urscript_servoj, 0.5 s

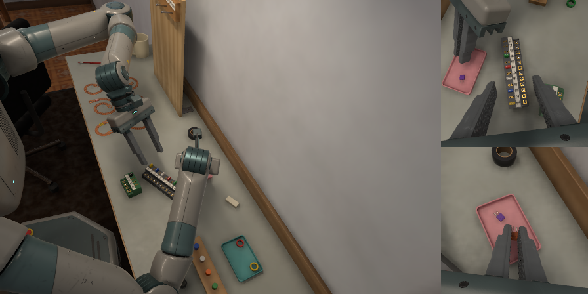R joints 50 24 -47 109 -120 85 -3, 624 -7 47, 24 52 -82, 91 -42 0, 11. L joints 89 35 -88 139 68 -72 -128, 470 14 130, 28 -41 -87, -82 -57 0, 58. Torso joints 591. Camera 397 -590 862, 30 59 -75, 94 -33 12
servoj([0.8693, 0.4153, -0.8185, 1.9004, -2.0939, 1.4883, -0.0488]) # right
rq_move(233) # right
servoj([1.5574, 0.6068, -1.5291, 2.4234, 1.1835, -1.2631, -2.2326]) # left
rq_move(140) # left
set_torso([0.591])

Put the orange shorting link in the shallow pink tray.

servoj([0.8379, 0.4198, -0.8310, 1.8836, -2.1172, 1.4518, -0.0735]) # right
rq_move(255) # right
